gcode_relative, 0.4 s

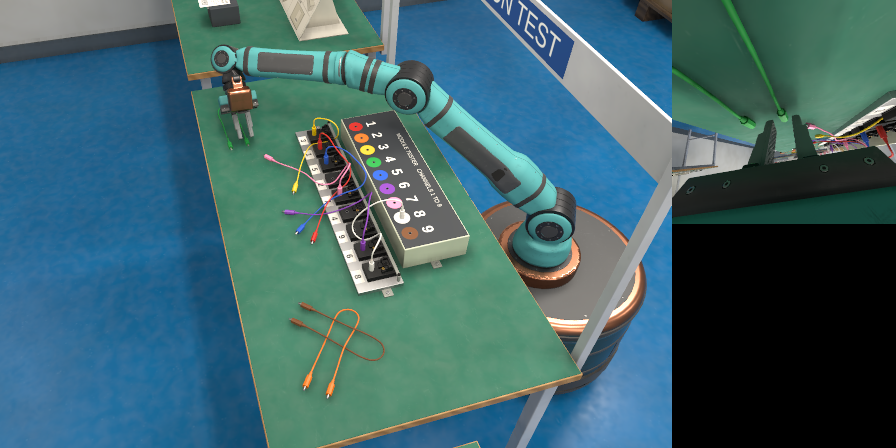R 950 -311 828, -10 69 -71, -99 -15 -1, 24. Base. Camera 925 1175 1962, -11 -68 -72, -99 17 0

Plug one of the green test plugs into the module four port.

G91 G1 X-0.8 Y0.5 Z-3.9 A0.1 B0.0 C0.4 S0.0
